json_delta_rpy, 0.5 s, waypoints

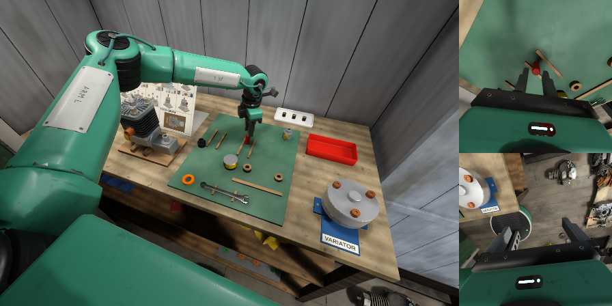R 397 -424 253, 0 0 -100, 0 -100 0, 110. L 685 169 76, 0 0 -100, -80 -59 0, 29. Base. Head 22 46. Camera 129 28 548, 64 26 -73, 37 -93 0

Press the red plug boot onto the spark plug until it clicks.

{"right": {"position": {"x": 0.0, "y": 0.6, "z": 0.6}, "rotation": {"roll": -0.1, "pitch": -0.1, "yaw": 0.0}}, "left": {"position": {"x": -1.9, "y": -0.7, "z": -36.0}, "rotation": {"roll": -0.4, "pitch": -0.1, "yaw": 0.5}}, "base": {"forward": -0.1, "left": -0.1, "turn_left": 0.0}, "head": {"pan": -0.1, "tilt": 0.0}}
